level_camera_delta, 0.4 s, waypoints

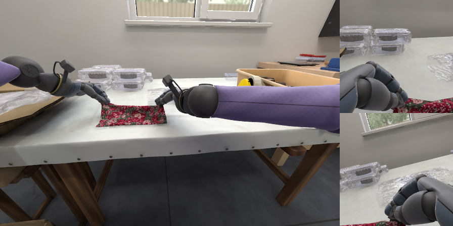R -35 171 405, -76 55 36, 34 -14 93, 0, tips 18 41 105, 26 41 107, 7 41 107. L -242 176 426, 63 77 13, 20 0 -98, 0, tips 17 -39 106, 26 -42 107, 7 -42 107. Head -6 27. Camera 989, 0 47 89, 100 0 0

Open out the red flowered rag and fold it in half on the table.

R500510495493496505500t504532481i500478484m500487492 L500508498498500501500t501483493i500512493m500507496
